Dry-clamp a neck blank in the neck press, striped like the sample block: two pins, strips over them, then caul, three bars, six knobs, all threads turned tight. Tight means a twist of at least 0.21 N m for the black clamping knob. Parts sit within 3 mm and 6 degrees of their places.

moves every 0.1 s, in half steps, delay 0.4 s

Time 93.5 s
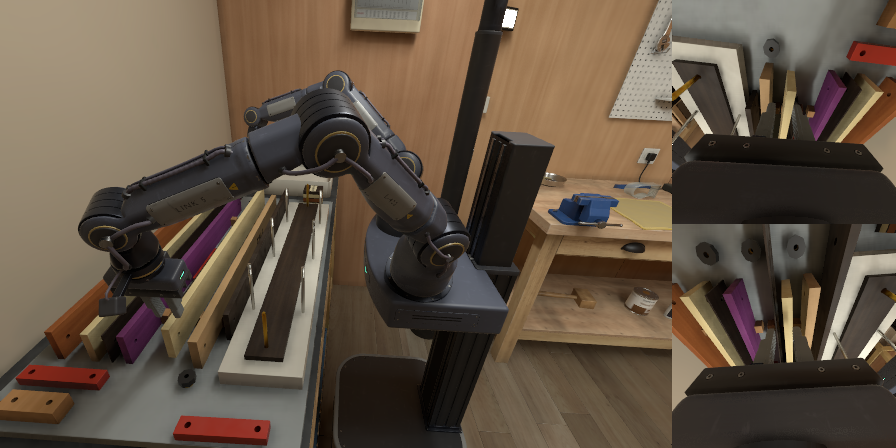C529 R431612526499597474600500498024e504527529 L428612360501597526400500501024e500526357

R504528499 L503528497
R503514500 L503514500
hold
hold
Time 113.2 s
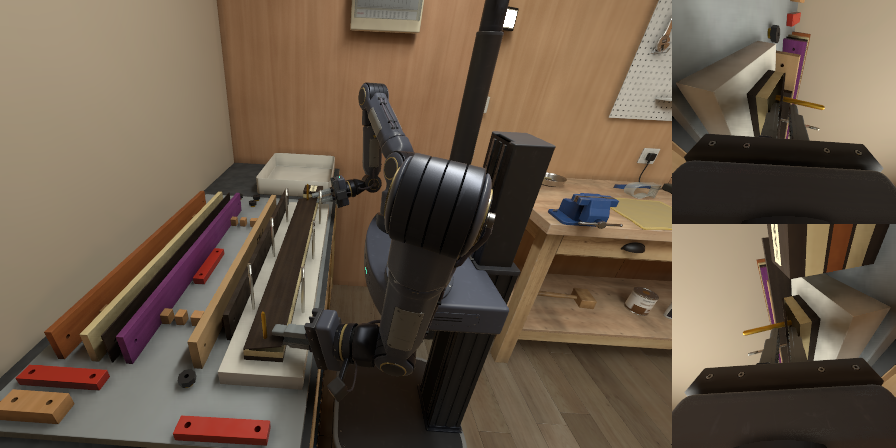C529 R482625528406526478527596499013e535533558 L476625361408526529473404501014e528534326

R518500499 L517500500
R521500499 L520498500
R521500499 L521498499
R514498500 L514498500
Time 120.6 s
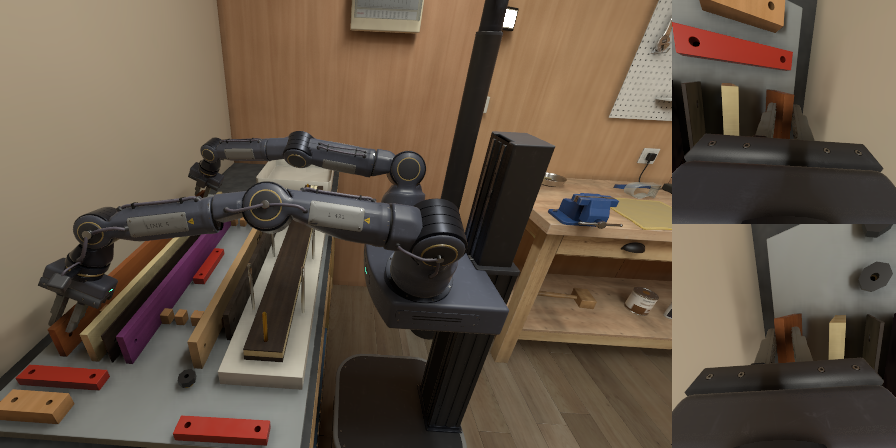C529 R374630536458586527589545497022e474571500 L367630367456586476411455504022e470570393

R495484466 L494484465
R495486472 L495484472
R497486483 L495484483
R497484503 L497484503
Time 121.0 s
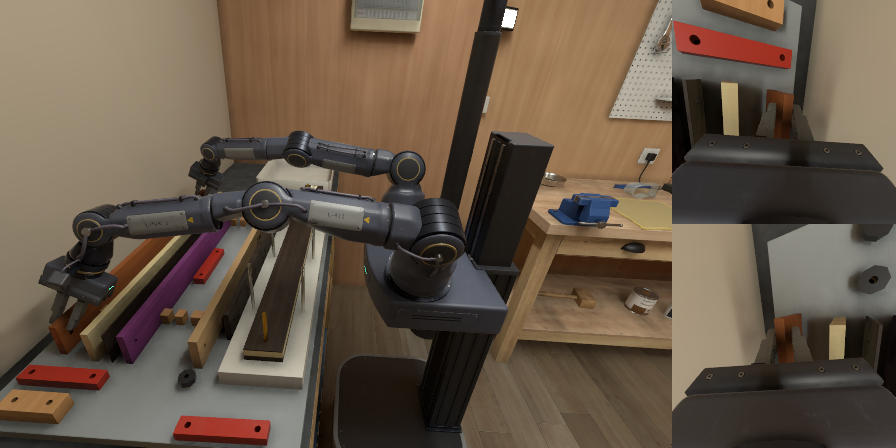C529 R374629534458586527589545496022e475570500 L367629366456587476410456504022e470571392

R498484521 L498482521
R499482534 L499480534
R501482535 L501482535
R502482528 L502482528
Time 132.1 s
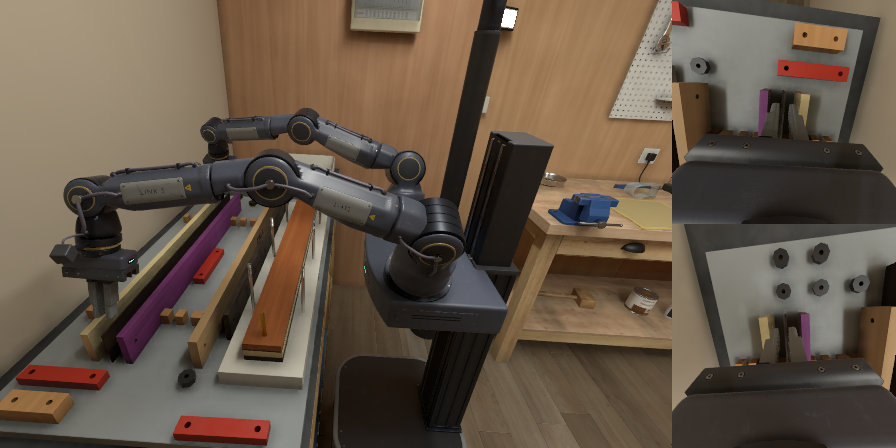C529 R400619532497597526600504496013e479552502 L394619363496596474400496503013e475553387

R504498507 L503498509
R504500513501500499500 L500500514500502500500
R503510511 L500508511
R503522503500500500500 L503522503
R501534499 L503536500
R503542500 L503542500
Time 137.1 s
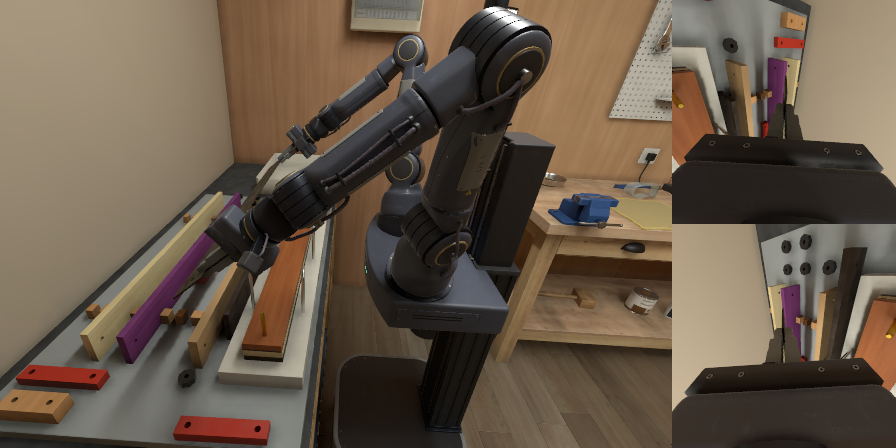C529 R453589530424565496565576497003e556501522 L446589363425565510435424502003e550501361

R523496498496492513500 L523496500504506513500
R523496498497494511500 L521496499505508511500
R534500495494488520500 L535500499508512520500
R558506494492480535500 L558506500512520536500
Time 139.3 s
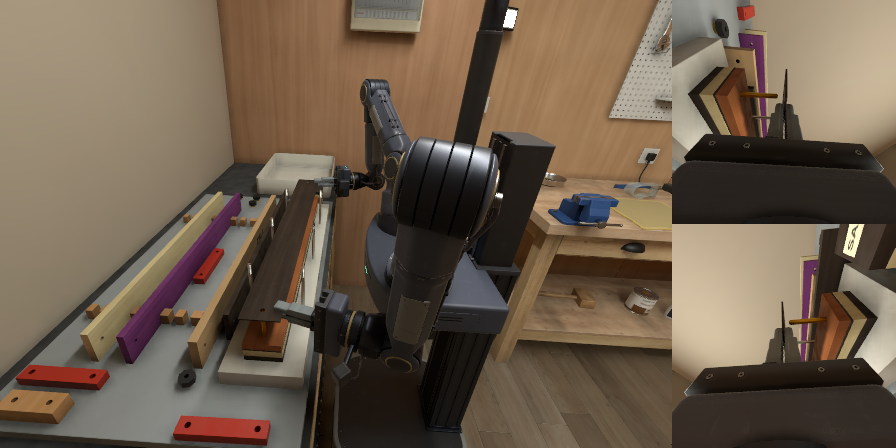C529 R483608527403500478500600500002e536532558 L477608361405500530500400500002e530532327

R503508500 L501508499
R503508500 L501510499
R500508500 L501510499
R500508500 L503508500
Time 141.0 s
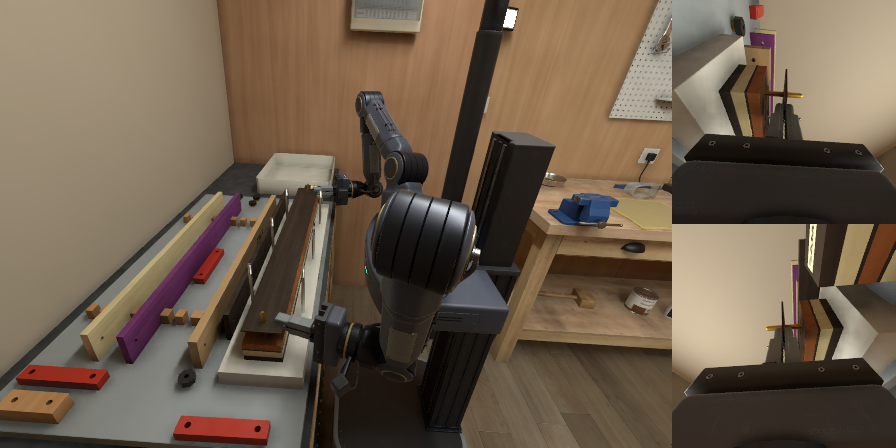C529 R483618530403500478500600500002e532543563 L477618363404500529500400500002e525544321

R501500499499500470500 L503500500499500470500
R504500499499500470500 L506500500501500472500
R510500499500500480500 L508498500500500480500
R514500500499500490500 L511498500499500490500
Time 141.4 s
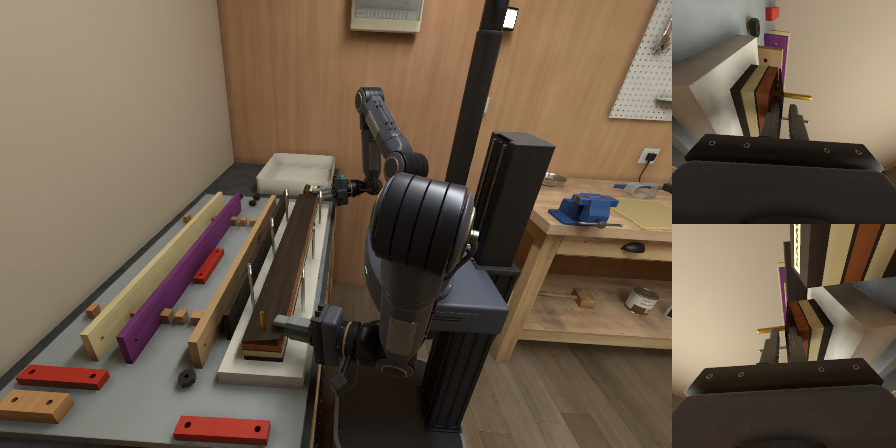C529 R482620530403513478513599500013e532539561 L476620363405512529487401501014e524540323

R514500500499500493500 L513500499499500493500
R516500502500500492500 L514500497500500492500
R518500499 L516498499
R520500500 L518498502
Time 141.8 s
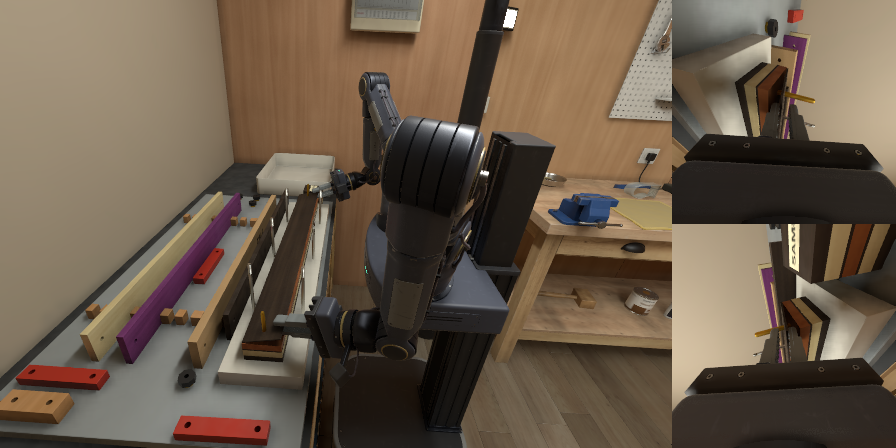C529 R483620529407529478530595499013e534526553 L477620363409529529470405501013e527527331

R521500499 L520498500
R523500500 L520498500
R516498499 L514498500
R506498500
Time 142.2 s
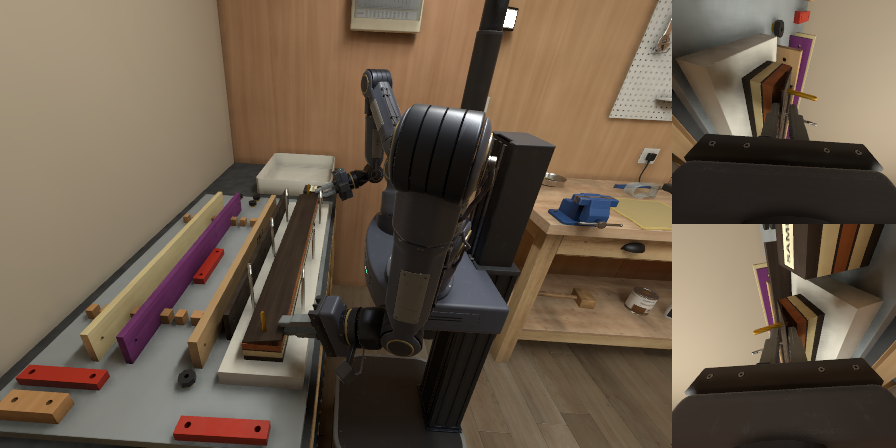C529 R486621529408533478534594499013e535524551 L480621363410533529466406501013e529524333

hold
hold
hold
hold
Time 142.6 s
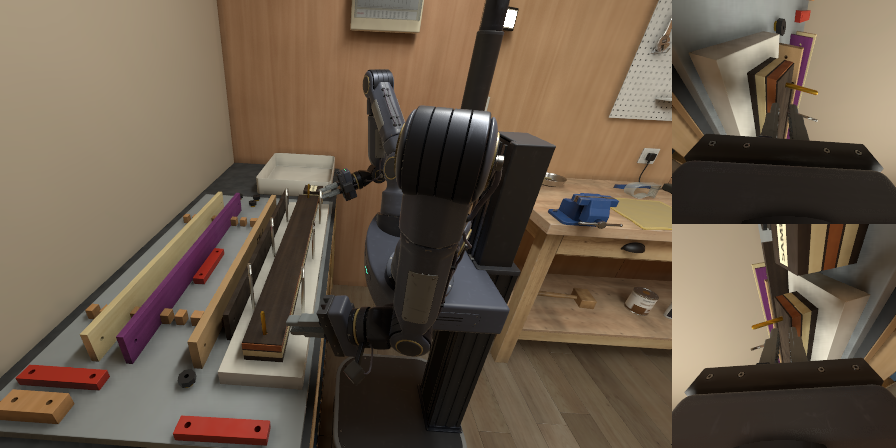C529 R489621529408533478534594499013e537524552 L483620363410533529466406501013e530525333

R498476513496494490514 L498480480503508492514
R492450527492486480500 L491458462506514483500
R475426535486484477500 L477434450510516479500
R453412535481484474500 L457416450517516475500
R427412523479488476500 L431412469520512475500
R409422507479494481500 L411422491519506479500
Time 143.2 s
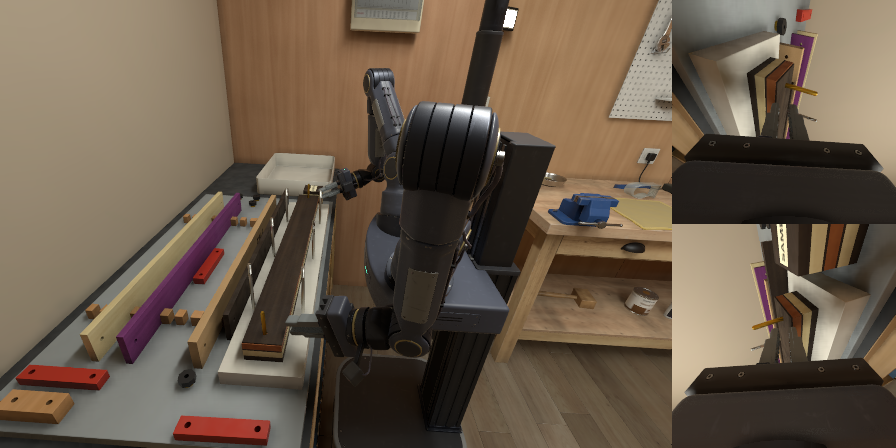C529 R489619530410535475537593498013e538520548 L482619361412534532464407501013e532521335

R395440498485500484500 L395436507514502480500
R386458494492506483500 L387452512509496480500
R380488488502510482500 L382482519498490480500
R380514485512514478500 L381510523488486479500
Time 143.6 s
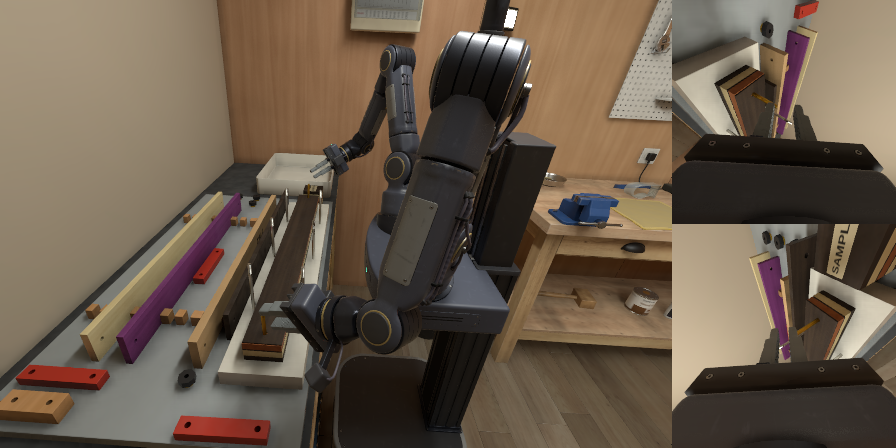C529 R479602537421547461553584493013e548506531 L473602352423544545448414496027e542507352

R381528484520518472500 L379526525479482473500
R384530484525518468500 L385532522472482468500
R390528487530518465500 L392530521467482465500
R403528491532516464500 L402528517464484465500
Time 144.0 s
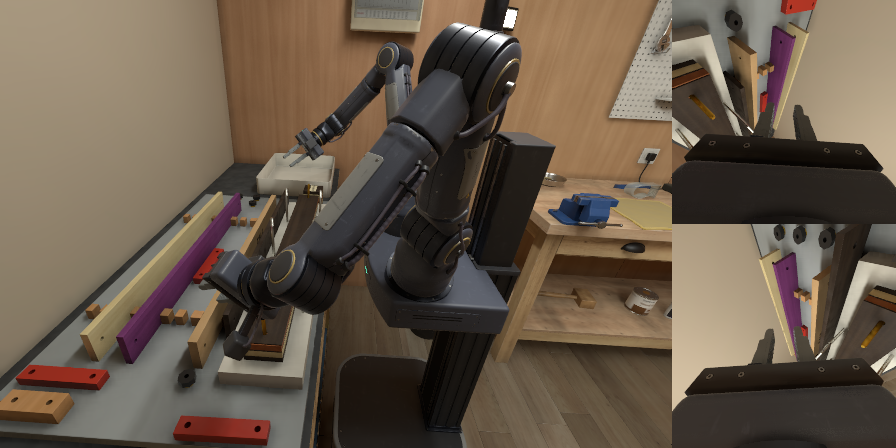C529 R454593536427555460564576487027e544506530 L449593355429553547436424491027e538506354

R408526491535516461500 L406528515461484463500
R412526493538514458500 L411528511458484460500
R417528494539514460500 L418528510460486461500
R427538496533510465500 L425538509464488468500
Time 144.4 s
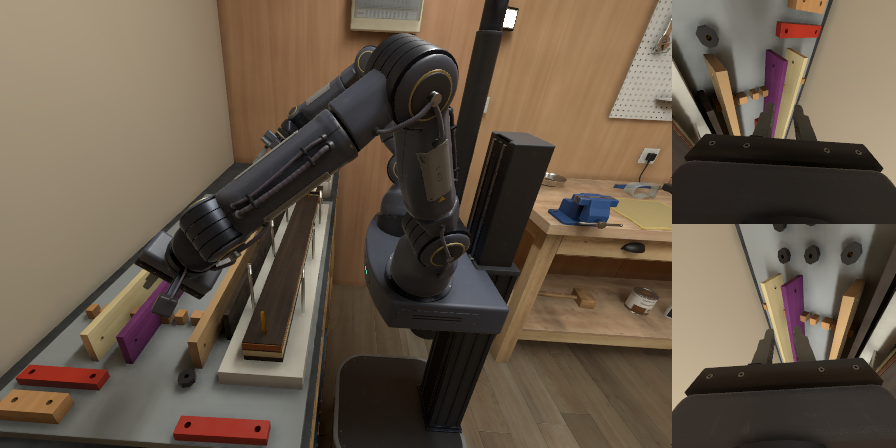C529 R429599533438576479579561490027e526509524 L423599360440575526421438496027e521509360

R436550497526506472500 L435552505469492474500
R445554503522506476500 L443554502476496478500
R452556502519502482500 L453556501481498483500
R466548502513500487500 L468548498486498488500
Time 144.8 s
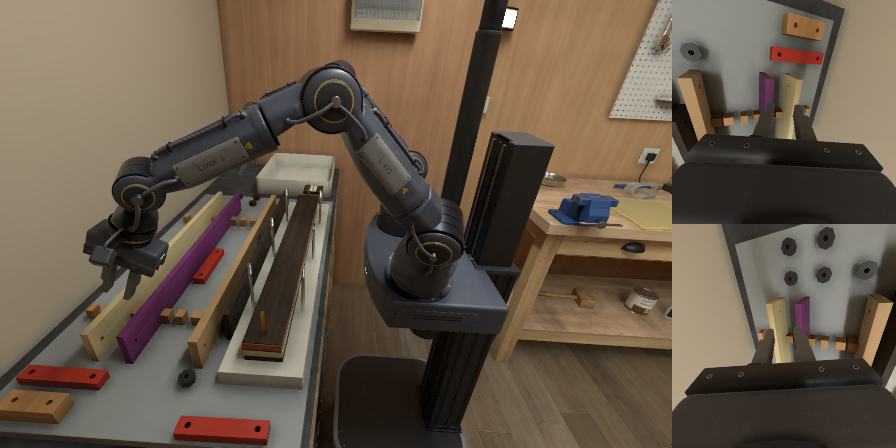C529 R408604532464593507593537495027e498521501 L402604363463593496407463502027e495520385

R487524501 L486524500
hold
hold
L503498500500502500500
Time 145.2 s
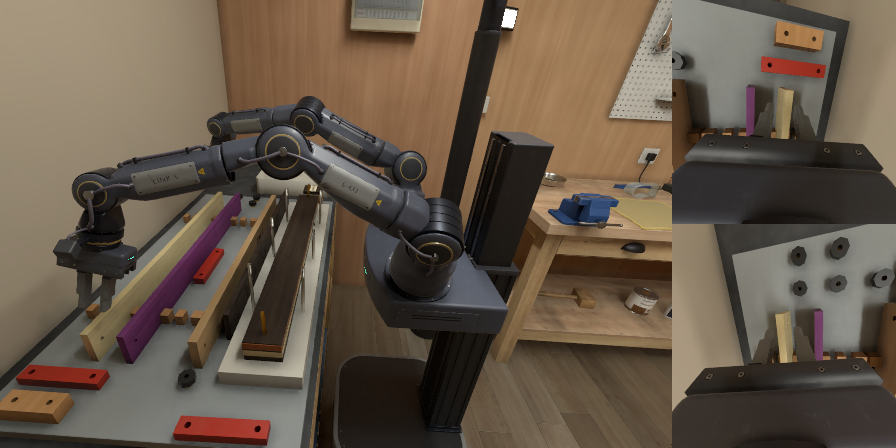C529 R395616532482595525598519496027e480547496 L389616364480595477402480503027e477546392

L501500501
hold
hold
hold
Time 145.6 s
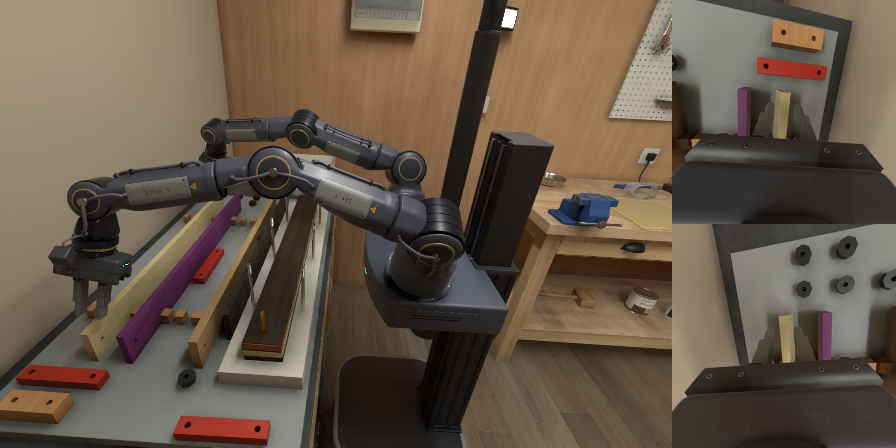C529 R393619532484595527598517497027e478554497 L387619363482595474402482503027e475552392

hold
hold
hold
hold
R504510499 L500510500
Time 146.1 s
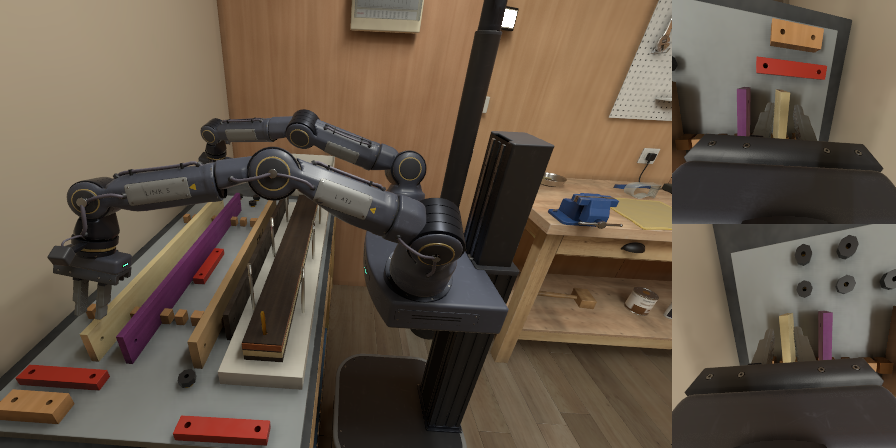C529 R393619532484595527598517497027e478554497 L386619364482595474402482504027e474553392

R503522500 L497522500
R499536499500502500500 L496536499
R497544500 L494544500
R496538501 L497540500
R497528500500500500492 L499528501500500500492
R499514499 L500512500
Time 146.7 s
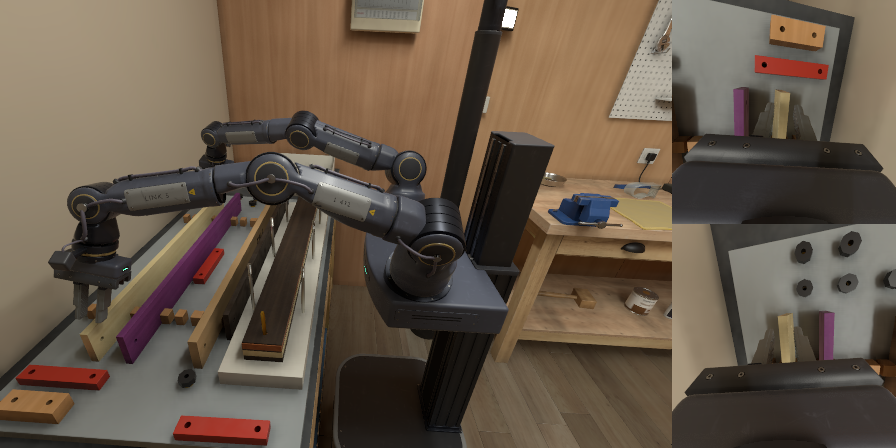C529 R392622532484595527598517497027e478555497 L385622364482595474402482504027e474555391

R500504500 L500504500
hold
L501498501501500501492
R503498500500498500492
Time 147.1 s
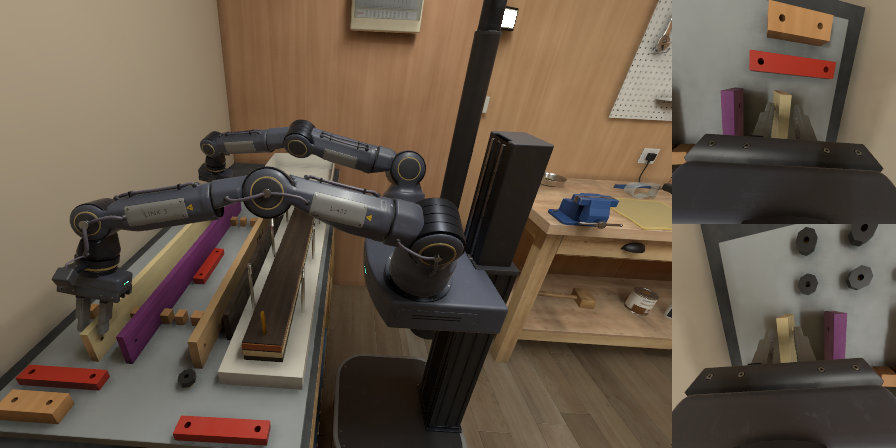C529 R391630532485595527598517496027e476562498 L384630364482595474402483504027e472563390

R501498499
R499498499500500503500
L499498501500500503492
R499498499500500503492
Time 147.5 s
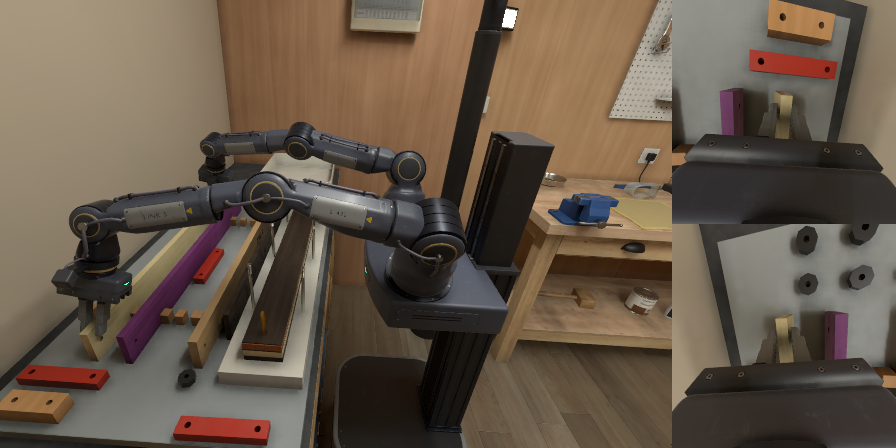C529 R391630532485595527599516496018e476563499 L384630364483595475402483504018e472564390

hold
hold
R499490499 L499488501
R500478500 L500478500
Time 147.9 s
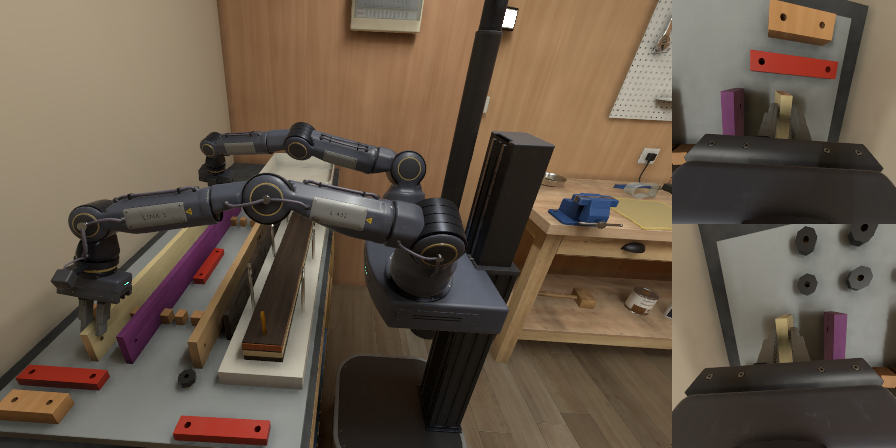C529 R391630532486595527599516496018e475564499 L384630364483595475401484504018e471564390

R503466500 L501466501
R507458499 L506458500
R511454497 L510454499
R513446499 L514446500
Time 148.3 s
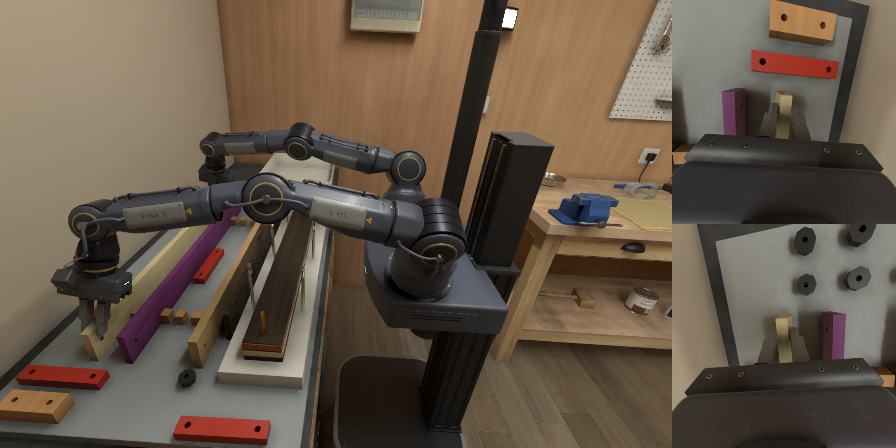C529 R391629532487595527599515496017e476563499 L385629364484595475401485504017e472563390

R521422499500500506492 L521420502500500506492
R537402498501500504500 L534402501
R548412498501500510500e546406470 L548412498501500510500
R555442497501500516500 L557444498501500516500e559400529
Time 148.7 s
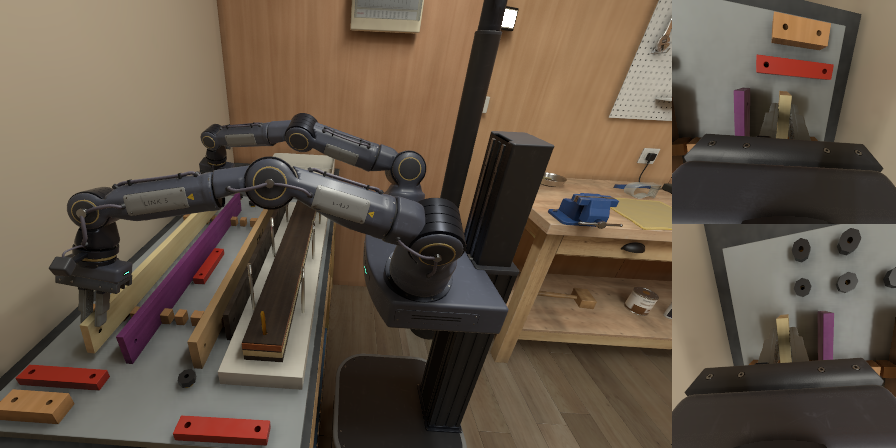C529 R393621532485595527599517496015e478553497 L387621363483595475402483504015e474554391

R559460498501500518500 L559460501501500518500e562412527
R565464498498500521500 L564462500504502521500e573412507
R578466497490496527500 L578466500512504527500
R591468496481492532500 L591468499521508530500
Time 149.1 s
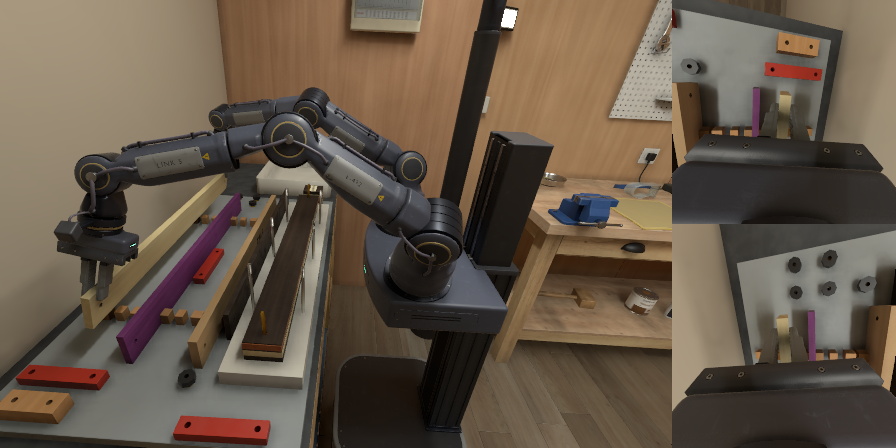C529 R401606532479594527597522496015e485538493 L394606363477594475403477504015e481538394

R602468496478488535500 L602468499525512534500
R610468496477486539500 L610468499526514539500
R595472495481486535500 L596472499521512533500
R571478496487490527500 L572476500514512526500
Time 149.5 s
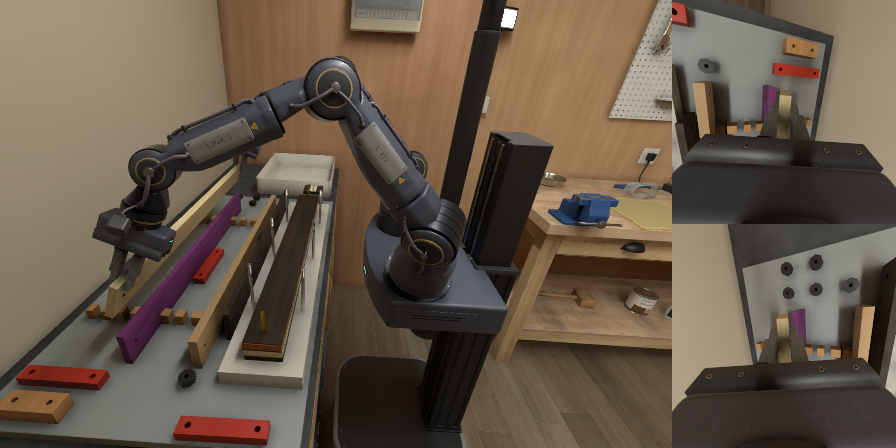C529 R418598531458589520590543496015e509511493 L411598363457589483410457503014e505511392

R555484497490490521500 L554482501512510521500
R554482495488490520500 L554482501514510520500
R552482497490490518500 L552480502512510519500
R545484495491490517500 L545484501508510517494
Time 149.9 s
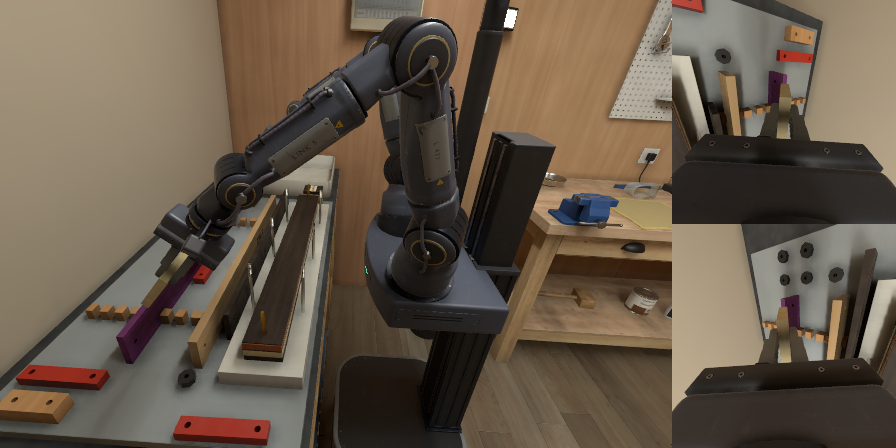C529 R437593530437578506578563497015e532501509 L430593362437578498422437503015e527502376

R537488498494492514500 L535488502507508516500
R533492496494492514500 L532490502505508514500
R533492496495492515500 L531488501507508516500
R535490496494490517500 L534488501507510516500
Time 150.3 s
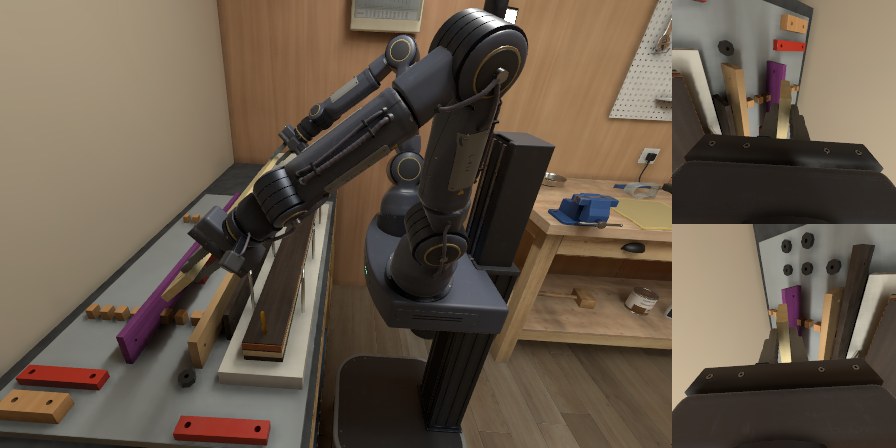C529 R449590529426567497567574497015e553501522 L442590362426567509433425502015e546502361

R537490495494490517500 L537488501505508517500
R551498495492486527500 L552498502509514527500
R572506494491478539500 L574504501513522540500
R582512493492480549500 L582510501510518551500
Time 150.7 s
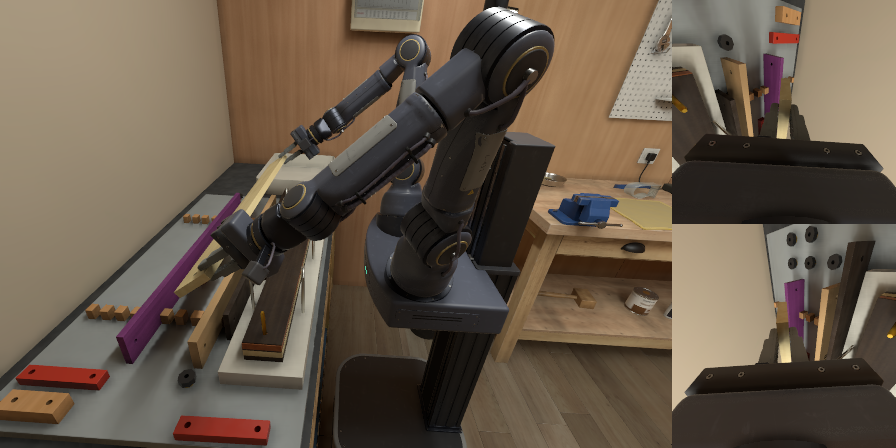C529 R456588529419558491559581498015e559501521 L449588362420558516441419502015e553501362

R579518493498490552494 L578516500506508555500
R568534496501496550494 L566532500503504550500
R557554495502498542500e380600632 L558552500503502544500e391598372
R544564497501500533500e418624640 L545562501504500535500e422624361
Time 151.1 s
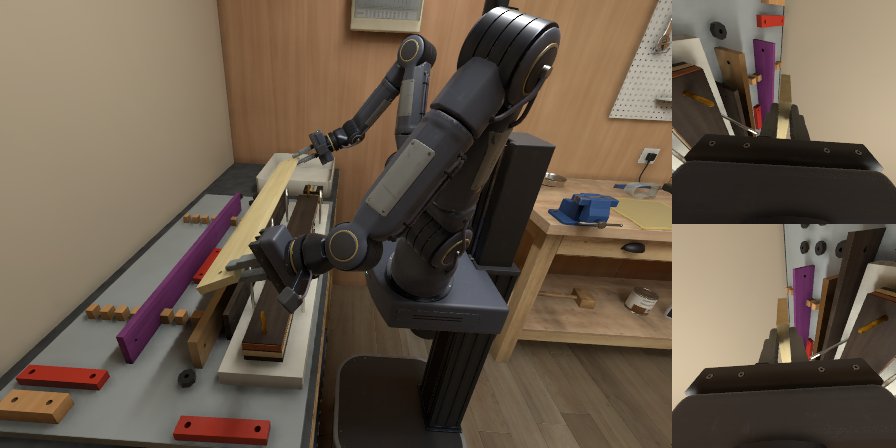C529 R468589528410538479539592499015e560501520 L461589362412538528461408501014e554501363

R527566499500500520500e454616611 L527564499502500520500e455616390
R513554499 L511552500
R504528499 L504528501
L501508501
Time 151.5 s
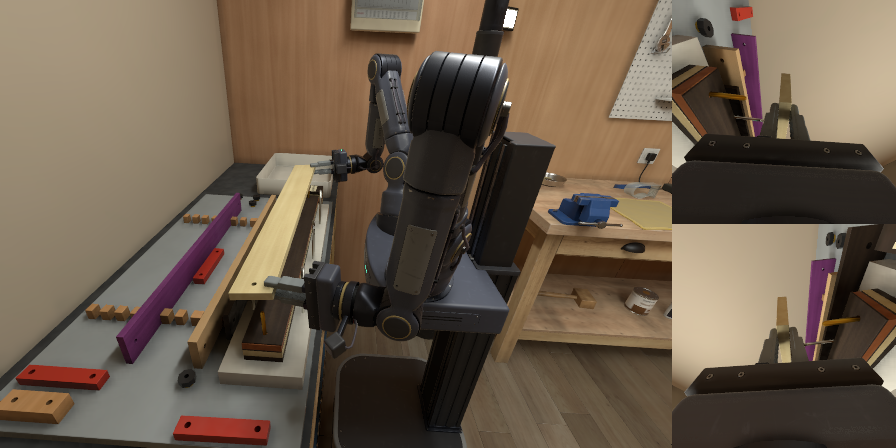C529 R481597528403505478506600500015e539512539 L475597361405506529494400501015e535512345

R501500499
hold
L501498501503500503500
hold
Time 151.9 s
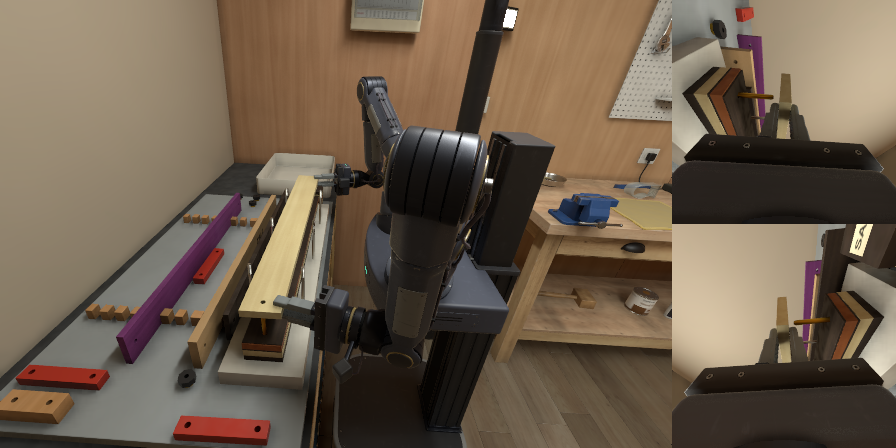C529 R483606527402500478500600500015e533530555 L477606361404501529499400500015e528529329

L503496500
hold
hold
R507500502 L500500503
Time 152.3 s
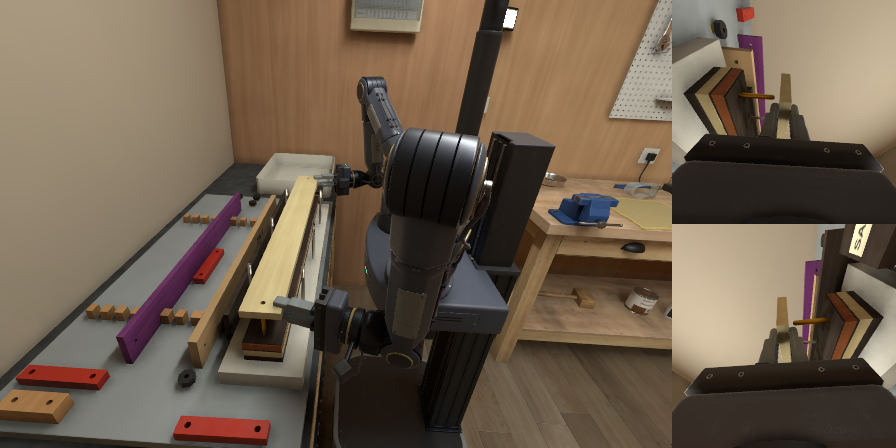C529 R483606527402500478500600500015e532530555 L477607361404500529500400500015e527530329

R510502502 L499502501
R508504500 L499504501503500503500
R504506499 L500506500
R504508499 L503506500
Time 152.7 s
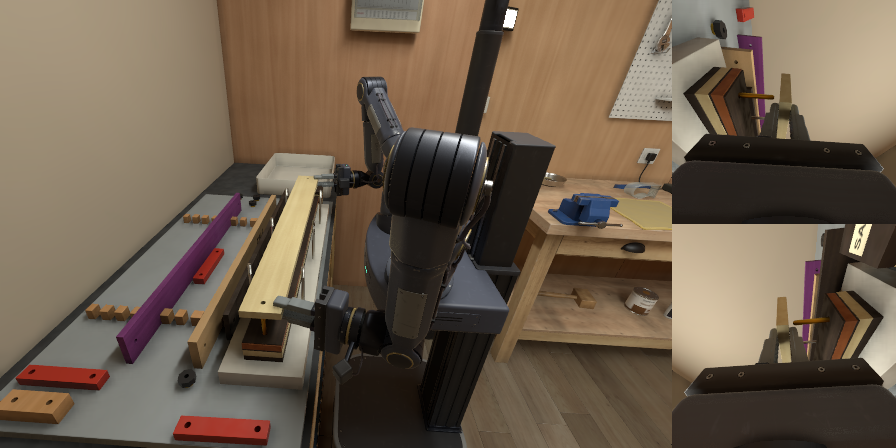C529 R483606527402500478500600500015e532530555 L477606361404500529500400500015e528530329

R503510500 L503506500
R503508500 L503506500
R501506499 L501506499
R503504500 L501504499
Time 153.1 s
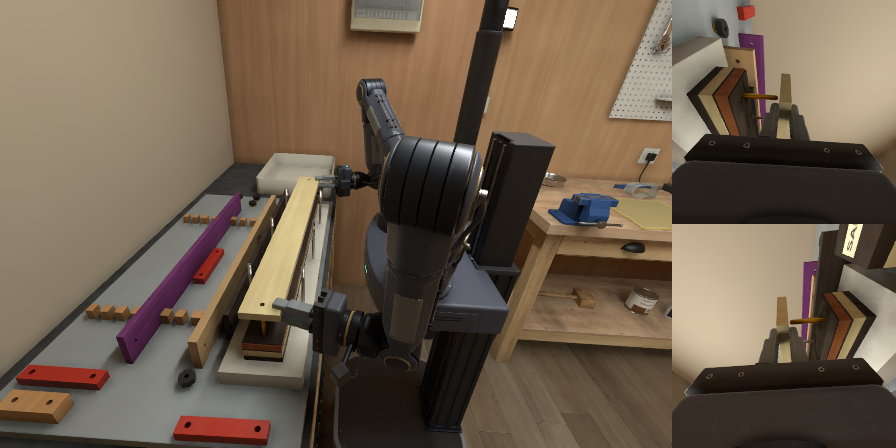C529 R484608528402500479500600500015e532533557 L476609361405500530500400500015e526532328

R503500500
hold
hold
R501514499 L501526499
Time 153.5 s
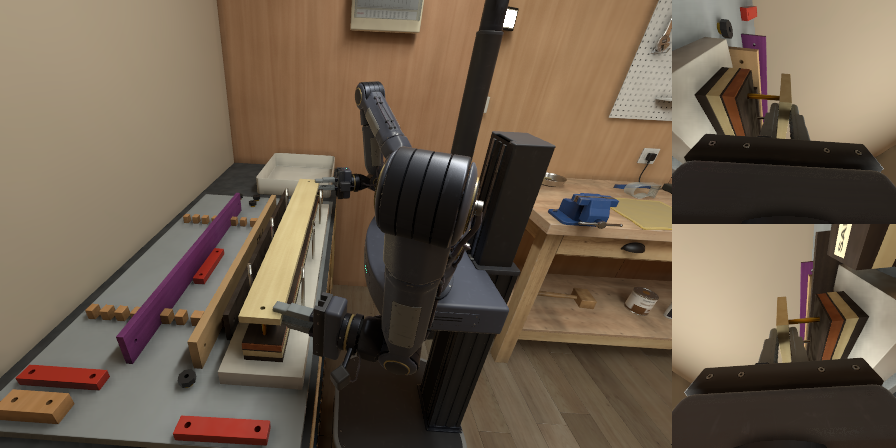C529 R484610528402500479500600500015e531534558 L476610361405500530500400500015e525534327

R499530499 L503554497500500500510
R494536497500498500500 L500542497499500493500
R496530499497500500510 L500512497497500486500
R497518500499500496500 L501500501499498479500
R499504501499500487500 L501498501499498473500
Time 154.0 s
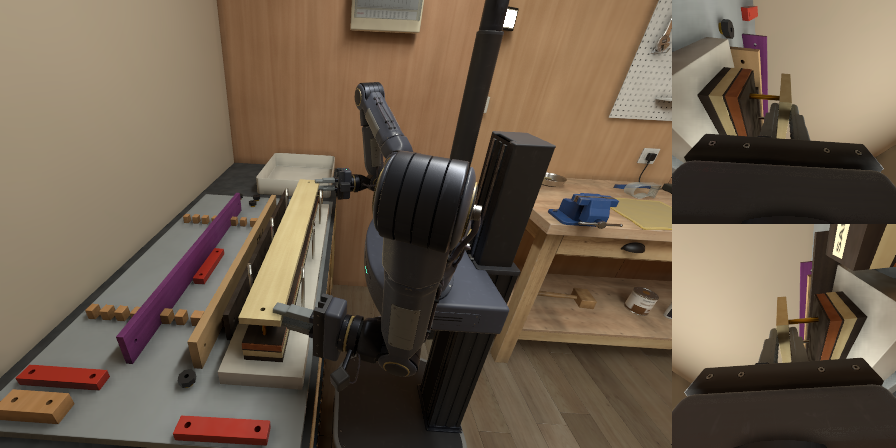C529 R484611528402500478500600500015e530536559 L476613361405500530500400499015e524537325

R499500499499502479500 L500498500499500470500
R500500500499502476500 L501500499499502470500
R500500500499500473500 L506498500500500480500
R503500500499500470500 L511498500499500490500
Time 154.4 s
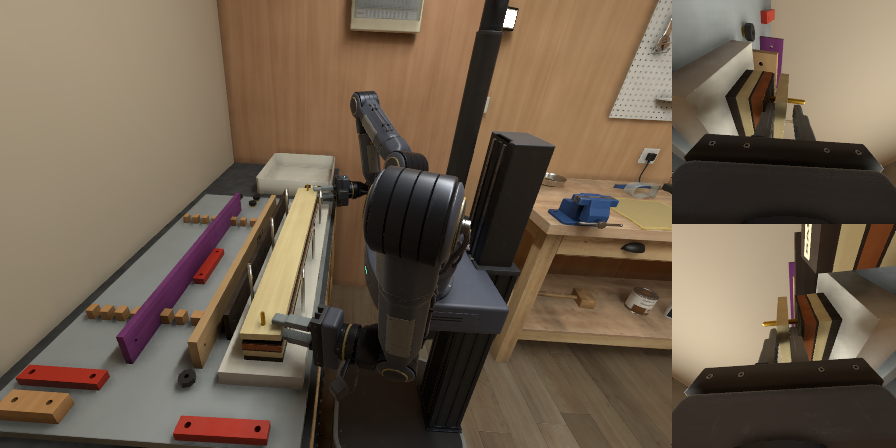C529 R483618527403504478505600500025e528540560 L476618361405512529487401500026e523534328

R510500499499500479500 L516498499499500493500
R516500499500500489500 L516498499499500493500
R517500500500500492500 L517498500
R520500500500500492500 L520498500501500499500
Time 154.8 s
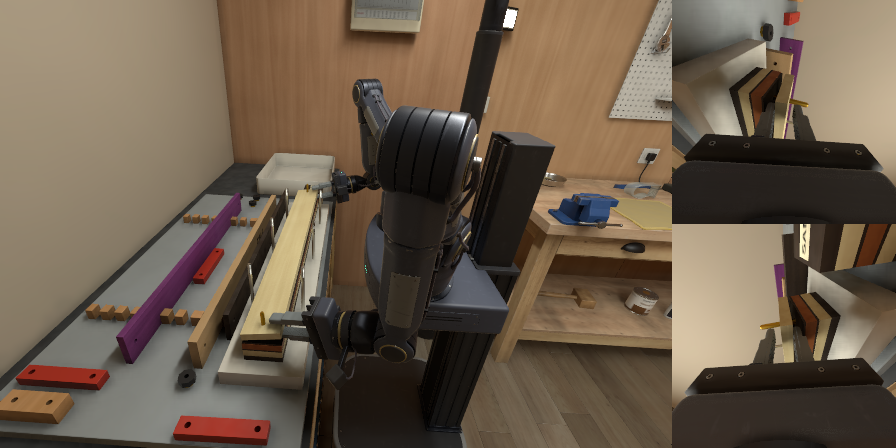C529 R482618527405520478521598499025e529530554 L476618361409528529471404500025e526524334

R521500499 L521498499
R523500500500500497500 L521496499
R524500499
R524500499 L506500500
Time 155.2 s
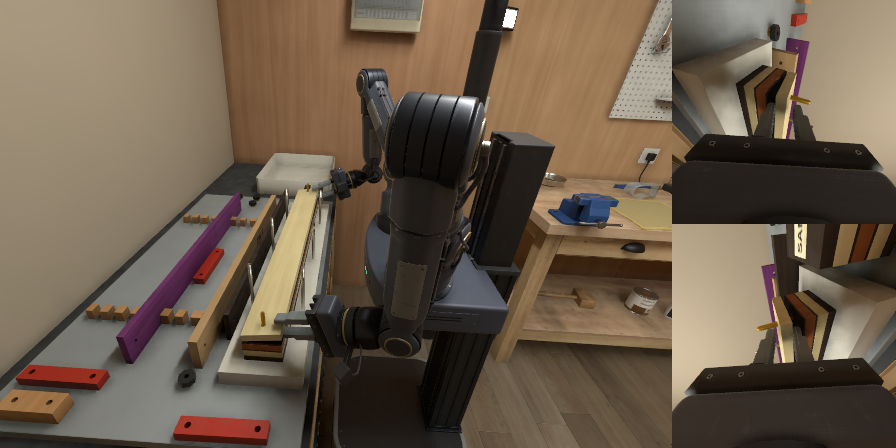C529 R484618527408531478532595499025e532522548 L479619361410533529466406501025e529522336

R514500500
hold
hold
hold
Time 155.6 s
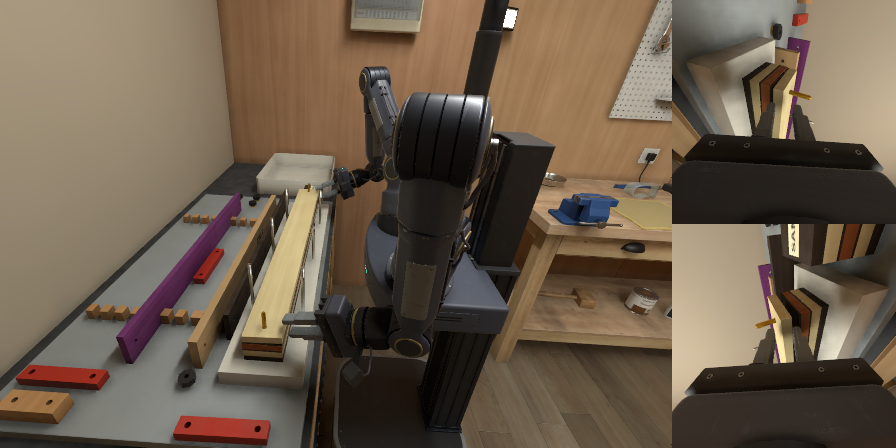C529 R487619527408533478534594499025e534522548 L482618361410533529466406501025e530521336

R503498500
R501494501499498499496 L501496499500502500496
R500478514496494493500 L499478487502506493500
R497458531495490486500 L495458472503510483500
R492446541499494479500 L488446470502508470500
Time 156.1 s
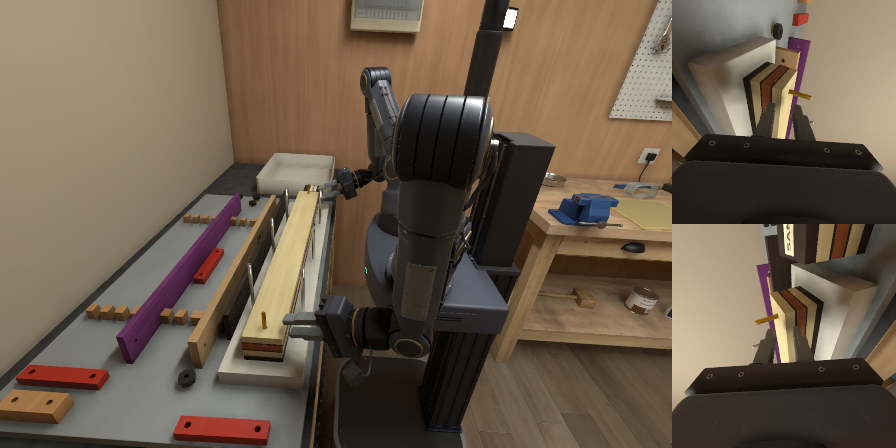C529 R489619527408533478534594499025e534522549 L482619361410533529466406501025e529522336

R485442545502500473500 L481440474498500460500
R482444545502506473500 L479442478494494459500
R480454536505510476500 L479454490494490465500
R478468524506512480500 L479470501493488470500
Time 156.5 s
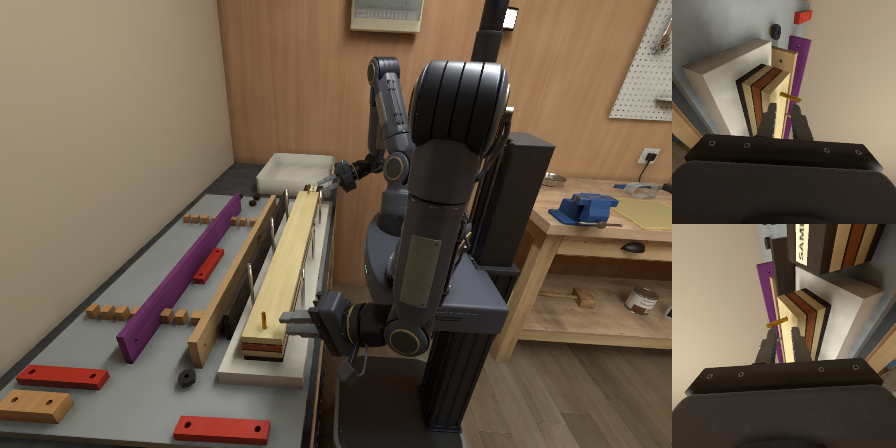C529 R488613531412540473542591498021e539514542 L481613357415540534457410501021e534514343

R477476517505512485500 L479480510493486473500
R476476518505512485500 L479480510493486473500
R477476519506514483500 L480478511493486473500
R477476517505514482500 L480478511493486473500
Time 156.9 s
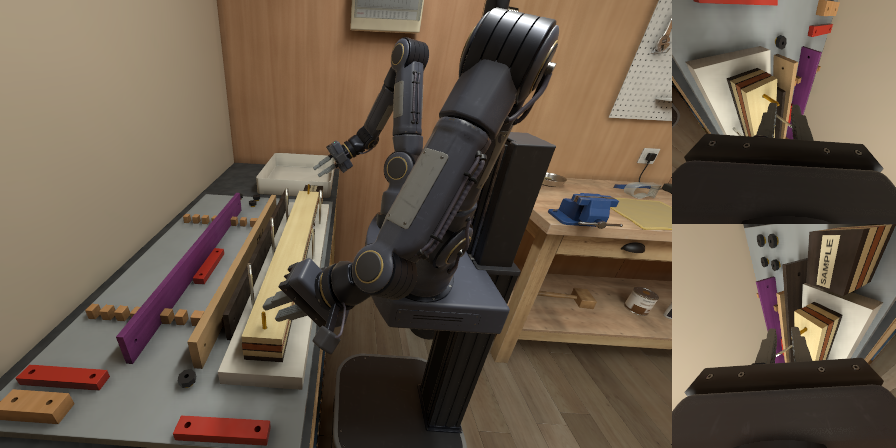C529 R484602540420556478558582499021e555502524 L476602354428564529434425502021e553501362

R477484514503514480500 L479484512493486473500
R476490512502514479500 L477492517495484472500
R473492509502514479500 L477496519495484469500
R473494509503514477500 L477496519495484469500
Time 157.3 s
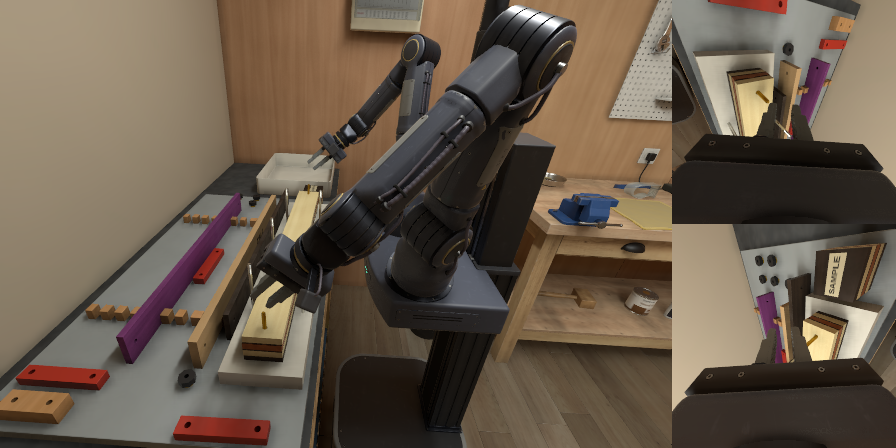C529 R479597544426567488567574496021e562500519 L471597356440578518420440499021e561500367

R474494508503514477500 L480496519495484472500
R469498508501514472500 L475500526496484467500
R462504506496516462500 L465504539498484460500
R456512506492516455500 L457510547502486456500
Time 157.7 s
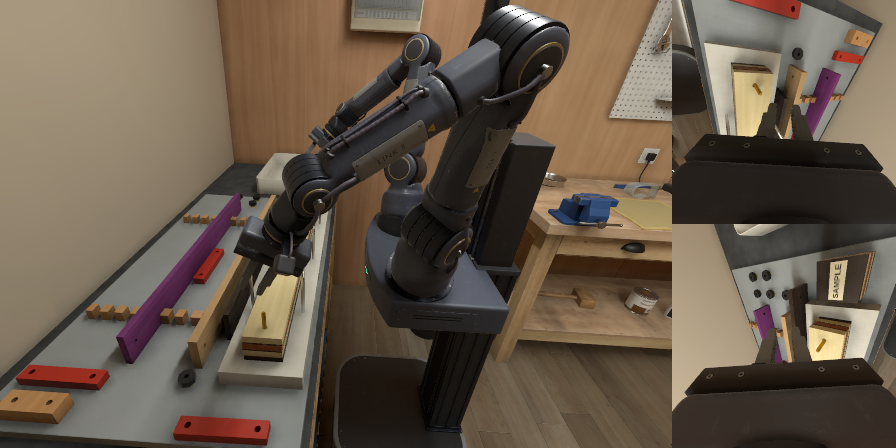C529 R473595547437578496578562490021e563500519 L466595360458590509409458492021e557500365

R450518503487508449500 L451516559508494456500
R449532499481498446500 L448528564515504461500
R460564496477484456500 L459562553520516478500
R476592495475476471500 L474592533523526498500
